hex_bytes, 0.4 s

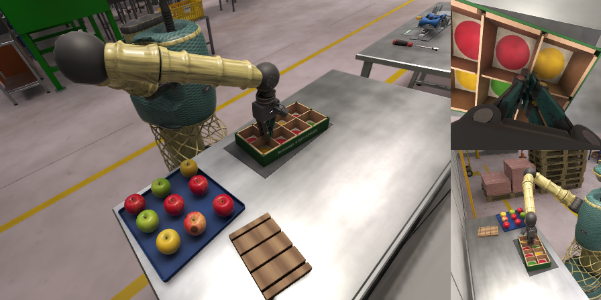R 78 549 670, -1 100 0, -84 -1 -54, 2. Camera 599, -9 67 74, 99 14 0

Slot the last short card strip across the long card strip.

800800800800800800C5B
